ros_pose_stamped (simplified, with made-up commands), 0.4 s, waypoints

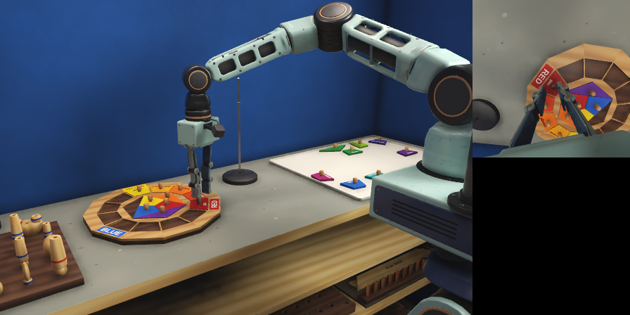R 515 308 63, 0 0 -100, -39 92 0, 29. Base. Camera -357 744 448, 81 -51 -30, -53 -85 -2
pose: {position: {x: 0.5152, y: 0.3081, z: 0.0629}, orientation: {x: -0.201, y: 0.980, z: 0.001, w: 0.001}}
gripper: {position: 0.0286}
base: {forward: 0.0000, left: 0.0000, turn_left: 0.000}

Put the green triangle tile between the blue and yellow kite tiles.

pose: {position: {x: 0.5081, y: 0.1591, z: 0.0950}, orientation: {x: -0.170, y: 0.985, z: 0.005, w: 0.028}}
base: {forward: 0.0000, left: -0.0003, turn_left: 0.000}
